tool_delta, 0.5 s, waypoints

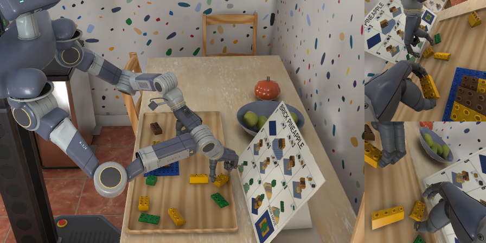R 116 944 1152, 0 100 0, 67 0 74, 66, tips 15 6 125, 24 87 125, 6 87 125, -10 41 66, -22 39 60. L 5 912 1286, 0 100 0, -77 0 64, 57, tips 15 -8 125, 23 -81 126, 6 -81 125, -10 -40 63, -21 -39 57. Base. Camera 1734, -1 54 84, 100 2 0

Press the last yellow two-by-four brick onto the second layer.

R500500500500500498501t500500500i500501500m500501500r500500499l501500500 L581536478500500430485t503458490i499523495m500522494r500499495l500500497 B500499500
